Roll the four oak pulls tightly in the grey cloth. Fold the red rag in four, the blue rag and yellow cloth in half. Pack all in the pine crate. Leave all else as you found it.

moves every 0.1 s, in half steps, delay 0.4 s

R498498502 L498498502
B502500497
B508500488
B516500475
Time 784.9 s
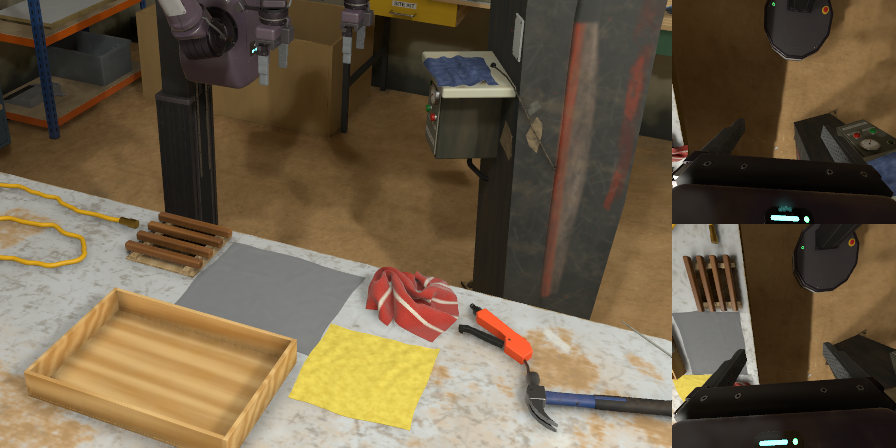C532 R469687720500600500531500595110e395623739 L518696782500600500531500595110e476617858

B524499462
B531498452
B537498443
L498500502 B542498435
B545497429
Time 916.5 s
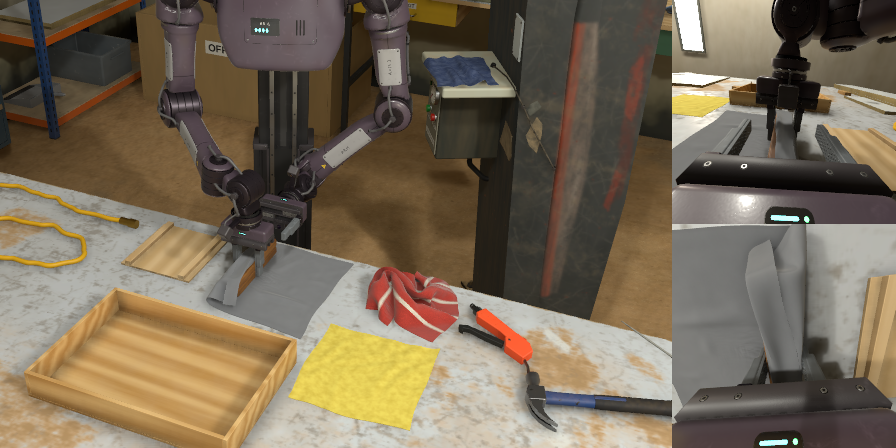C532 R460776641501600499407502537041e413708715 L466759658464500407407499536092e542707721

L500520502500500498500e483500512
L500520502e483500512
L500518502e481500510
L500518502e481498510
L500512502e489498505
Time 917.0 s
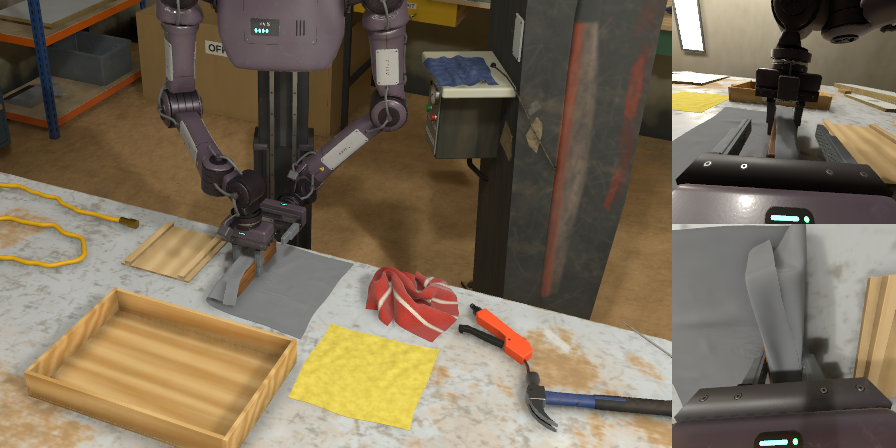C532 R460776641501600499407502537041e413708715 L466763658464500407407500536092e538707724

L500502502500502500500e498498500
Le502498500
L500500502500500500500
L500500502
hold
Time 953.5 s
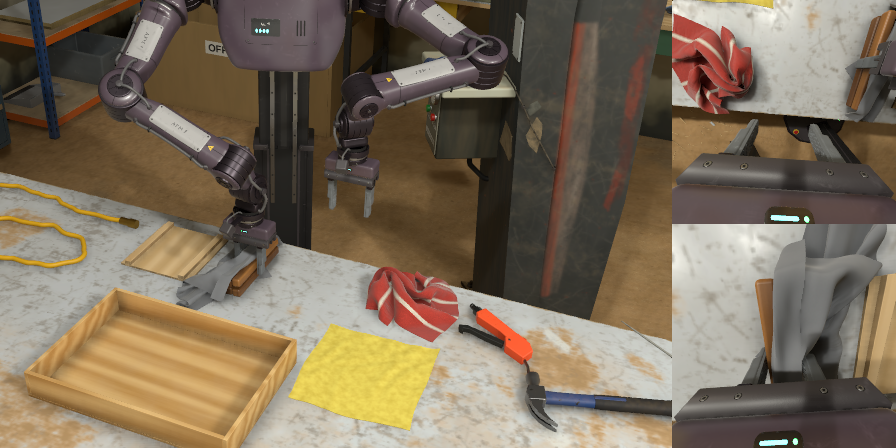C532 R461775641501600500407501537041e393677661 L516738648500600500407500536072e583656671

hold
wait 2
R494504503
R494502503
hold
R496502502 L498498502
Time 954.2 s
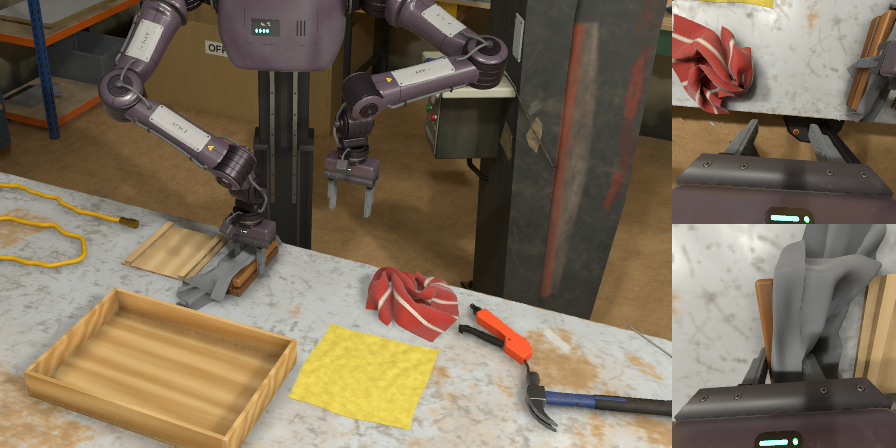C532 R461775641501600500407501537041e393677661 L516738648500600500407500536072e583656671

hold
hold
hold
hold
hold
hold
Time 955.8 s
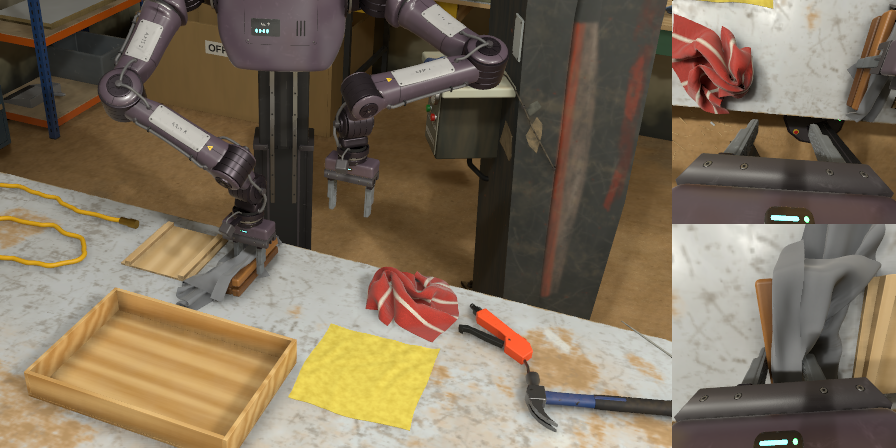C532 R460775641501600499407501537041e393677661 L516738648500600500407500536072e583656671

hold
hold
hold
hold
hold
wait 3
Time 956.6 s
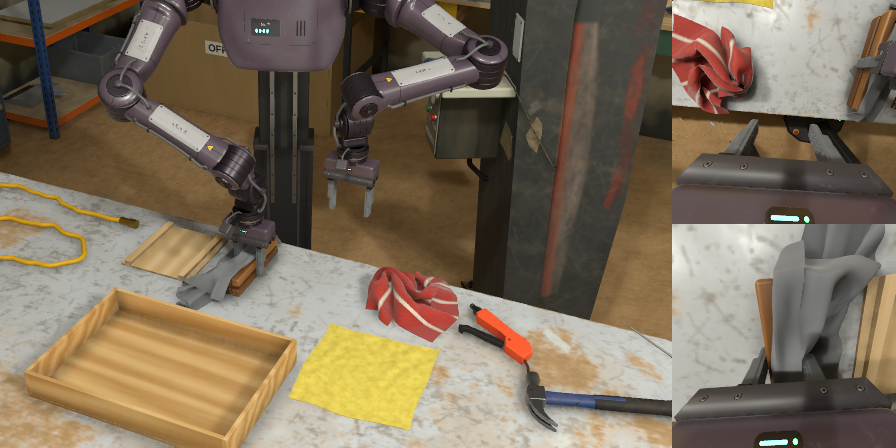C532 R460775641501600500407501537041e393677661 L516738648500600500407500536072e583656671

hold
hold
hold
hold
hold
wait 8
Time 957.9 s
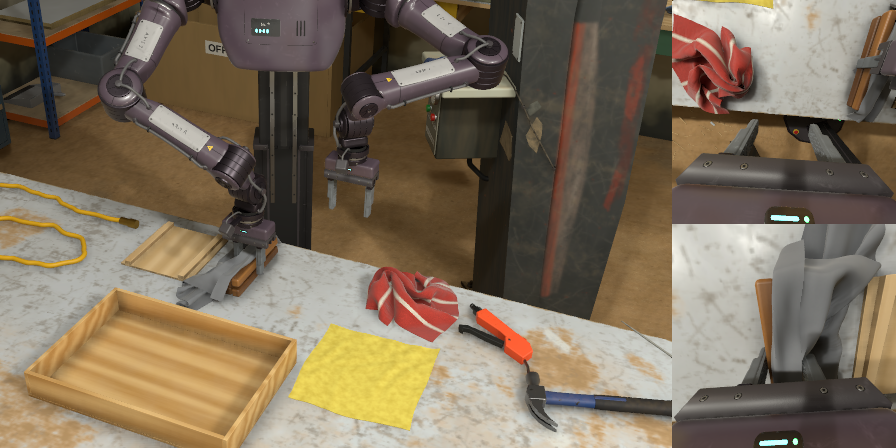C532 R460775641501600500407501537041e393677661 L516738648500600500407500536072e583656671

hold
hold
hold
hold
hold
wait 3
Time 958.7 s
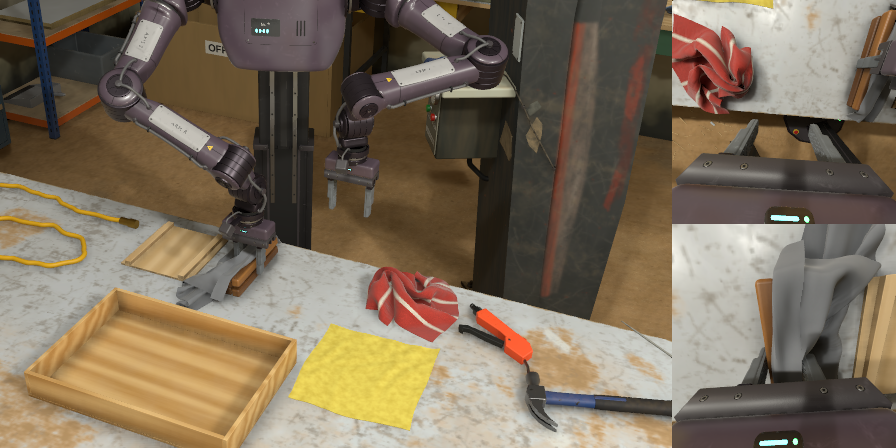C532 R460775641501600500407501537041e393677661 L516738648500600500407500536072e583656671

hold
hold
hold
hold
hold
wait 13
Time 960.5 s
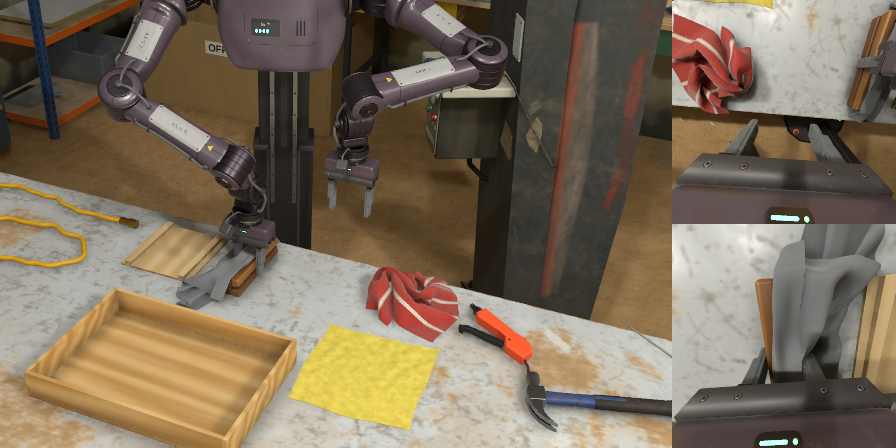C532 R460775641501600500407501537041e393677661 L516738648500600500407500536072e583656671

hold
hold
hold
hold
hold
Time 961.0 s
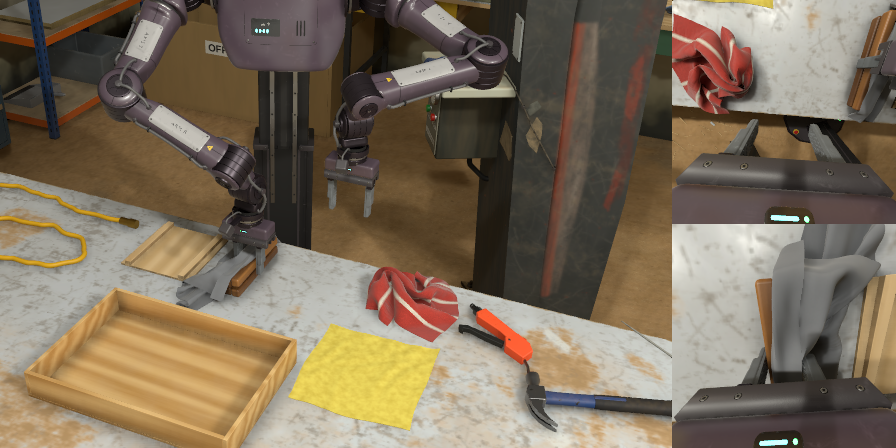C532 R460775641501600500407501537041e393677661 L516738648500600500407500536072e583656671

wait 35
R498500502500500500510
R498500502500500500506
hold
hold
hold
R500498502500500500504
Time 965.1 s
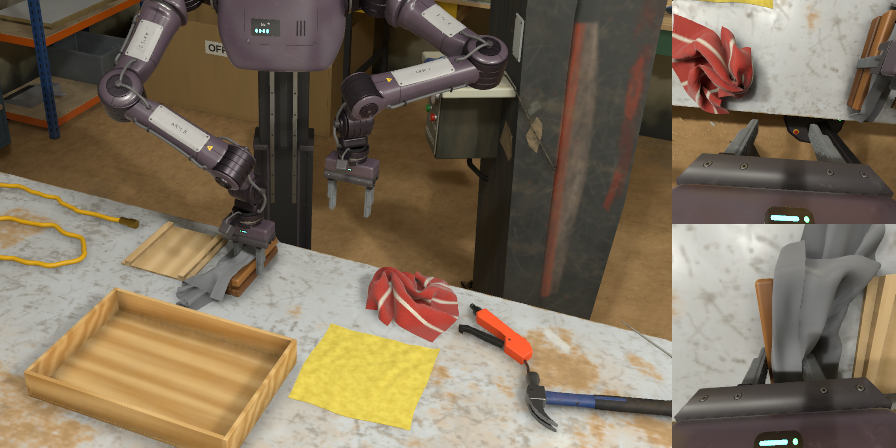C532 R460775641501600500407501537046e393677661 L516738648500600500407500536072e583656671

R500498502500500500507
hold
hold
hold
hold
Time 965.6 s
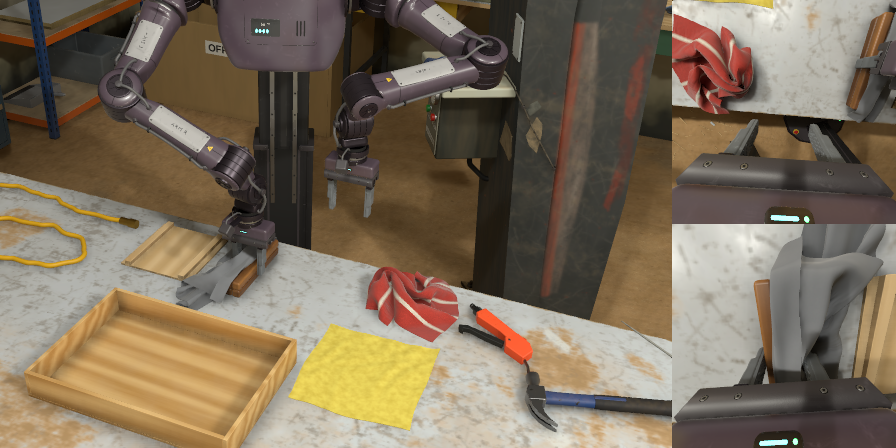C532 R460775641500600500407500537047e393677661 L516738648500600500407500536072e583656671

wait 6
R500500500
hold
hold
hold
R498484502
R498470502
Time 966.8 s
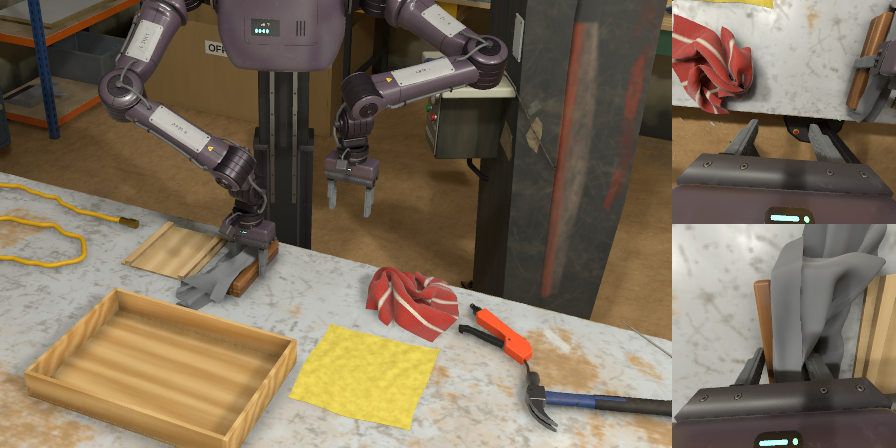C532 R460775641500600500407500537054e393677661 L516738648500600500407500536072e583656671

R498464500
R498466502500498502500
R498466502
R500466502
R498466500e496476486
R500468502e498470480
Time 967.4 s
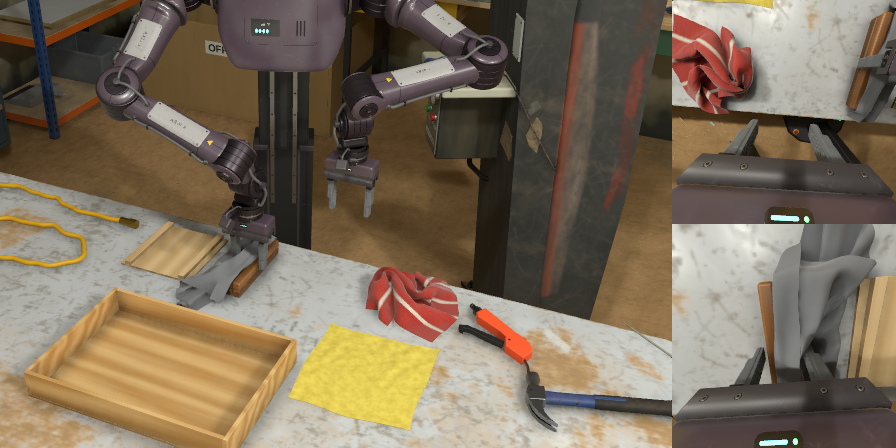C532 R460769641500600500407500537054e392675660 L516738648500600500407500536072e583656671

R498480502e500480486
R498492502
hold
hold
R485502478500500500486
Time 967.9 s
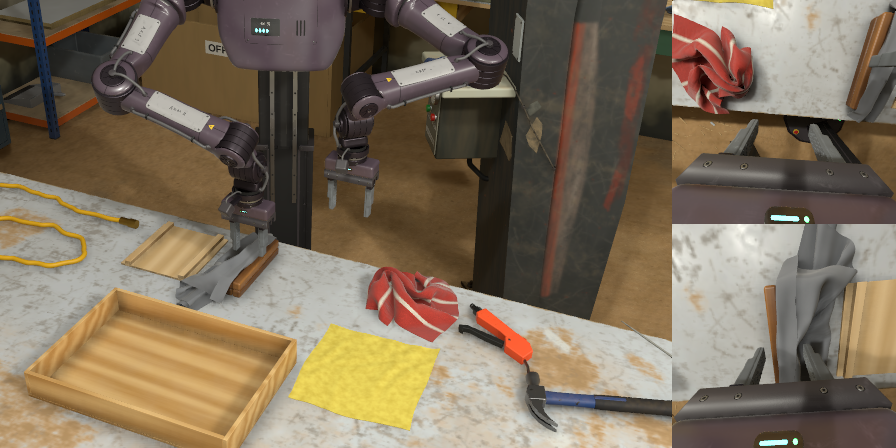C532 R460761641500600500407500536054e391671657 L516738648500600500407500536072e583656671

R470504453
R463504442
R463502440
R465502442
R465502444
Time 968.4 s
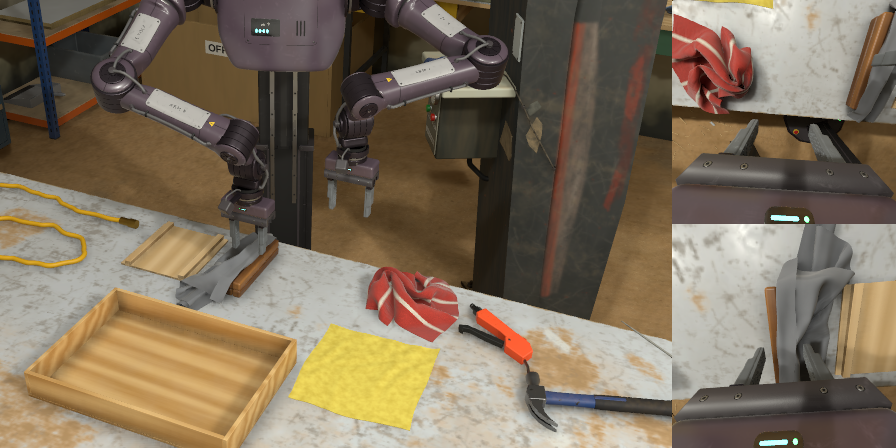C532 R458760638499600500407499536054e390669656 L516738648500600500407500536072e583656671

R465502444
R468502447
R480502470
R493500491
hold
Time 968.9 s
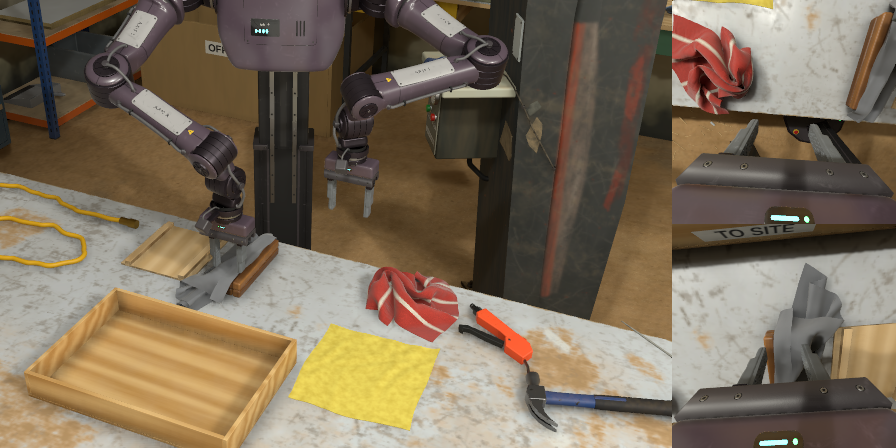C532 R448762621500600500407500536040e389665655 L515738648500600500407500536072e583656671

R500498504
hold
hold
R496516498
R493534495
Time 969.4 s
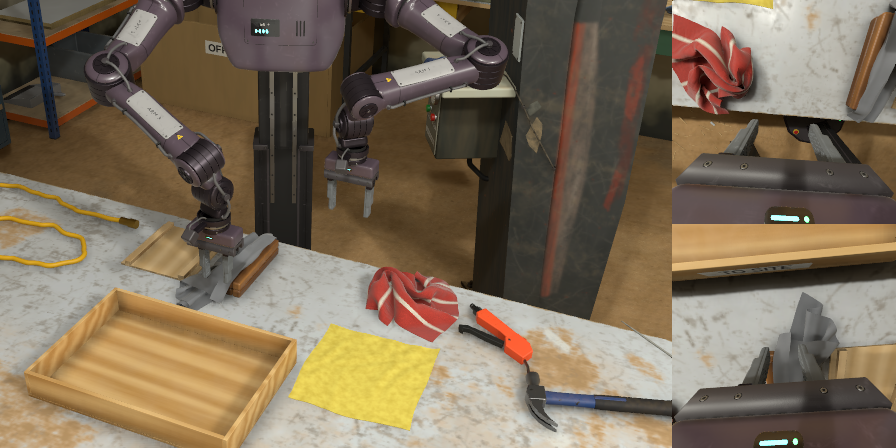C532 R445762615500600500407500536040e389665655 L515738648500600500407500536072e583656671

R493542495
R493540495
R494532497
R498524500
R498522502
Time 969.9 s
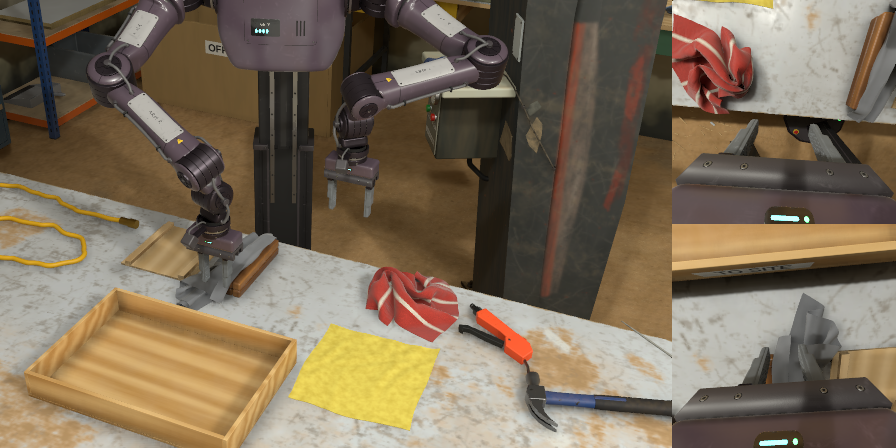C532 R444767614500600500407500536040e391667655 L515738648500600500407500536072e583656671

R500520504
R500510502
hold
hold
R498498502498500500495
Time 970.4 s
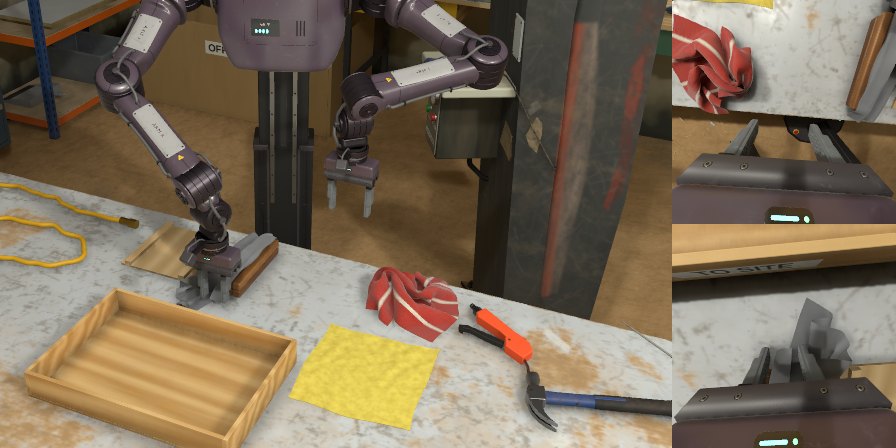C532 R443775613500600500407499536040e394670655 L515738648500600500407500536072e583656671

hold
hold
hold
hold
hold
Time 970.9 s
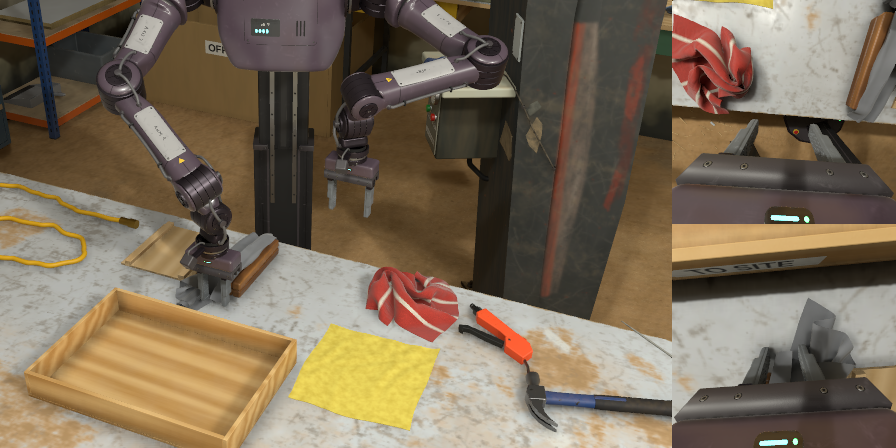C532 R444776613500600500407500536040e394670656 L516738648500600500407500536072e583656671

R498498502500500500496
hold
R500498502500500500495
hold
hold
R498500502500500500495
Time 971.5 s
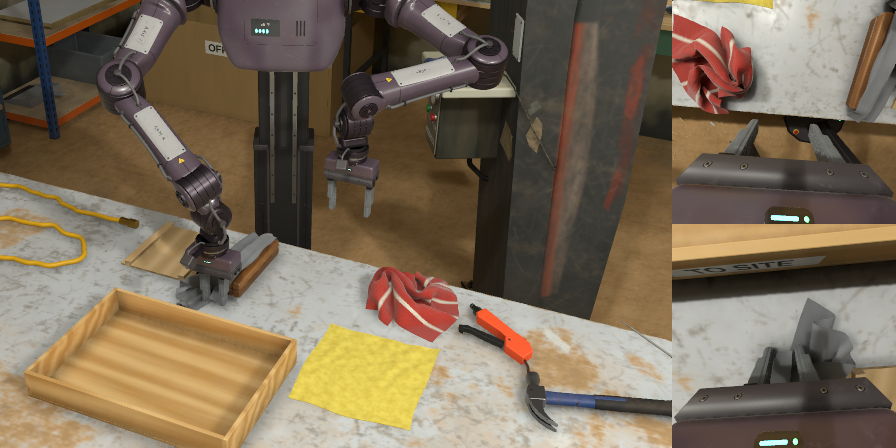C532 R443776613499600500407500536031e394670656 L516738648500600500407500536072e583656671

hold
hold
hold
R498498502500500500496
hold
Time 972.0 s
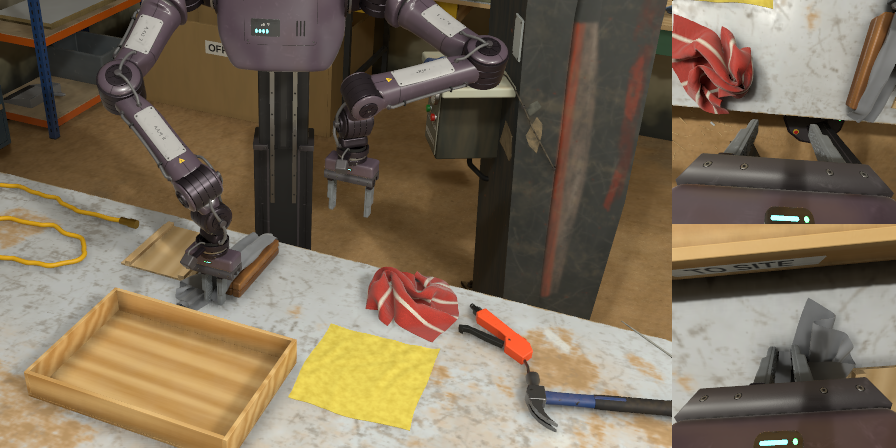C532 R444777613499600500407500536021e394670656 L516738648500600500407500536072e583656671

hold
hold
R500498502
hold
hold
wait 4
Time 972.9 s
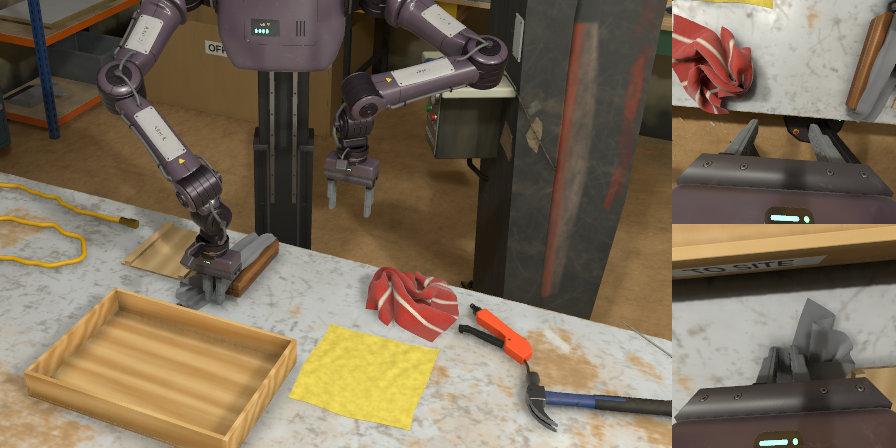C532 R444776613499600500407500536017e394670656 L515738648500600500407500536072e583656671

hold
hold
hold
hold
hold
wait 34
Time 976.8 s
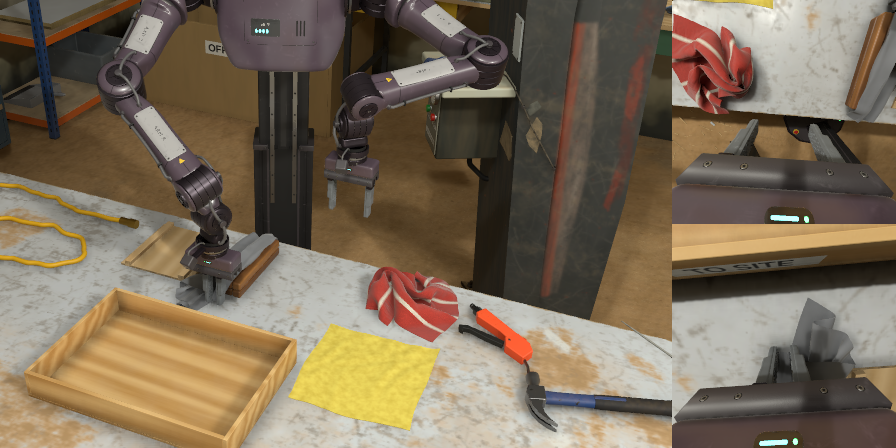C532 R444776613499600500407500536017e394670656 L515738648500600500407500536072e583656671

R498498502500500498495
hold
R498498502500500500500
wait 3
R500500502500500500497
R500500502500500500497
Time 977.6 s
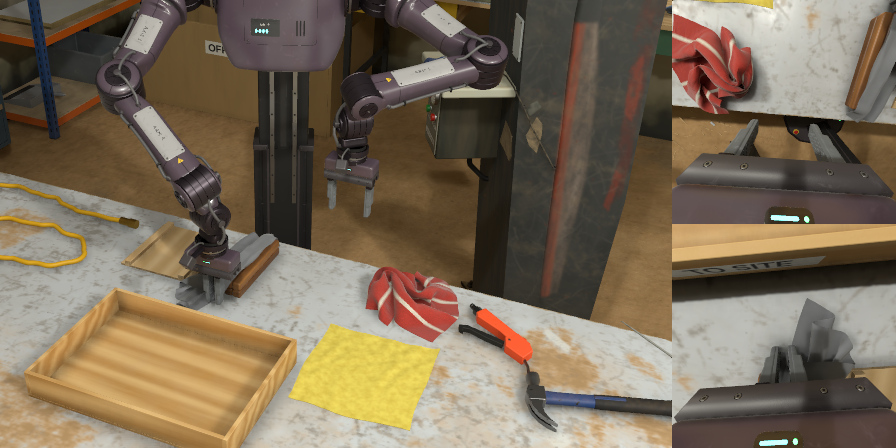C532 R443776613500600500407500536012e394670656 L515738648500600500407500536072e583656671

R498498504500500500497
R498498502
hold
R500498502
R500498502498500500497
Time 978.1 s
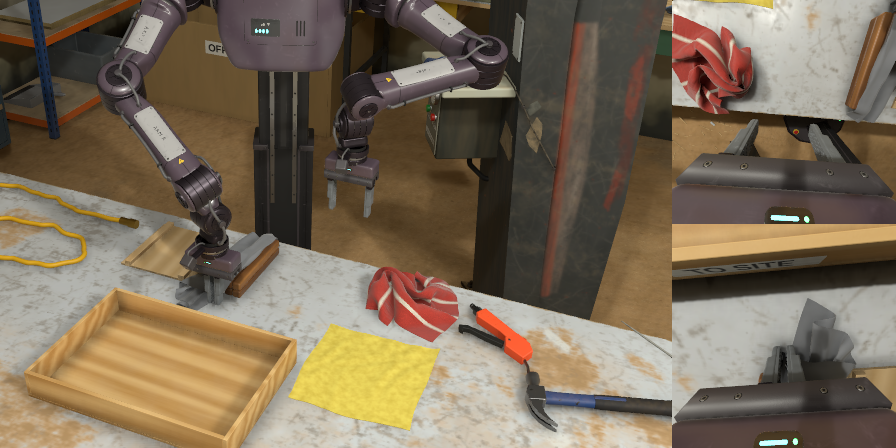C532 R444777613500600500407500536003e394670656 L515738648500600500407500536072e583656671

R498498502
R498498504500500500500
R500498504500500500505
R500498502
hold
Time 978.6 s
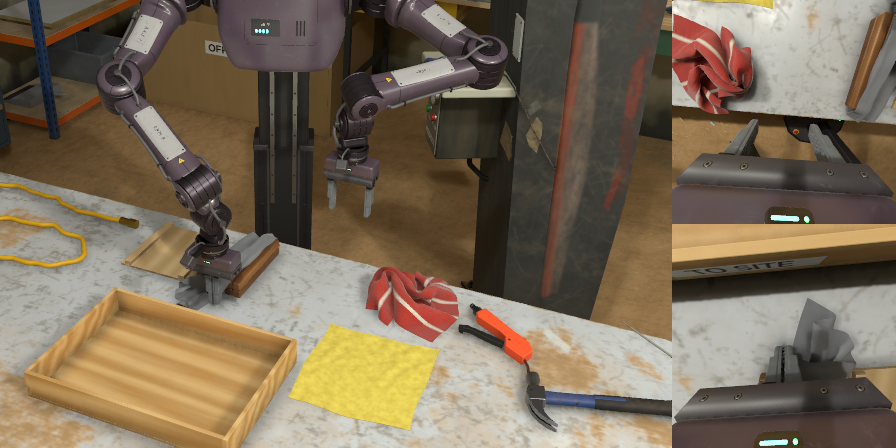C532 R443776613500600499407500536002e394670656 L516738648500600500407500536072e583656671

hold
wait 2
R499484506
R497470508
R495464509
R493464511
